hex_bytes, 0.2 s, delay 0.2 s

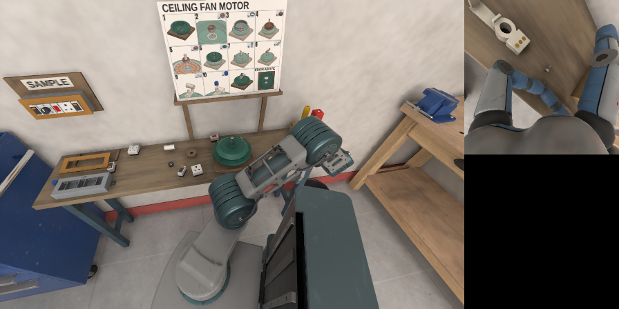R 303 706 607, -19 77 61, 95 0 30, 0, tips 0 -9 128, 116 0 145, 0 11 128, -116 0 144. Base. Head -78 48. Camera 706, 0 74 67, 100 0 0

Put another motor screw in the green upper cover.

82A7FB7D1800800800FFF800800800800800800800800800800800800800800800800800
